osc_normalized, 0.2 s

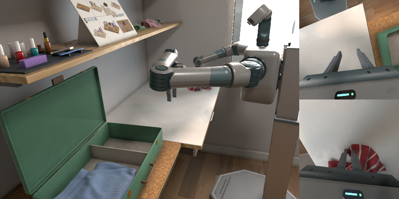R 589 -481 14, -1 -9 -100, 99 -17 0, 16. L 497 218 209, 0 1 -100, 0 100 1, 61. Base. Camera -111 1386 738, 51 -77 -38, -85 -53 -7

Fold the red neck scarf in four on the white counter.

[0.010, 0.000, 0.000, 0.002, 0.013, 0.002, 0.82, 0.000, 0.000, 0.000, 0.000, 0.000, 0.000, 0.05, 0.000, 0.000, 0.000]
